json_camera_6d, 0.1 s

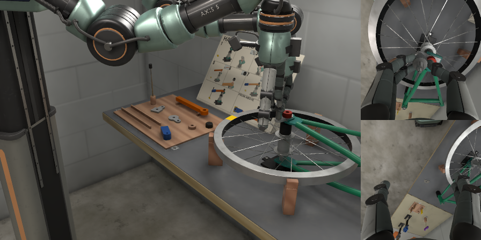R 170 -28 740, 2 90 44, 32 -42 85, 126, tips 0 -75 146, 12 74 147, -12 74 147. L 281 -44 1080, 3 90 44, 61 -36 71, 19, tips 0 19 145, 12 -19 147, -12 -17 146. Base. Camera 1461, -2 -90 -44
{"right": {"position": [0.170, -0.028, 0.740], "rotation": [-0.947, -0.126, 0.295, 0.320, -0.421, 0.849], "gripper": 0.126, "thumb": [0.000, -0.075, 0.146], "index": [0.012, 0.074, 0.147], "middle": [-0.012, 0.074, 0.147]}, "left": {"position": [0.281, -0.044, 1.080], "rotation": [-0.794, -0.247, 0.555, 0.607, -0.362, 0.707], "gripper": 0.019, "thumb": [0.000, 0.019, 0.145], "index": [0.012, -0.019, 0.147], "middle": [-0.012, -0.017, 0.146]}, "base": [0.000, 0.000, 0.000]}

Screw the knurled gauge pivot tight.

{"right": {"position": [0.169, -0.029, 0.740], "rotation": [-0.947, -0.125, 0.295, 0.320, -0.420, 0.849], "gripper": 0.126, "thumb": [0.000, -0.075, 0.146], "index": [0.012, 0.074, 0.147], "middle": [-0.012, 0.074, 0.147]}, "left": {"position": [0.280, -0.045, 1.081], "rotation": [-0.634, -0.324, 0.702, 0.773, -0.294, 0.562], "gripper": 0.004, "thumb": [0.000, -0.010, 0.130], "index": [0.012, 0.007, 0.136], "middle": [-0.012, 0.006, 0.136]}, "base": [0.000, 0.000, 0.000]}
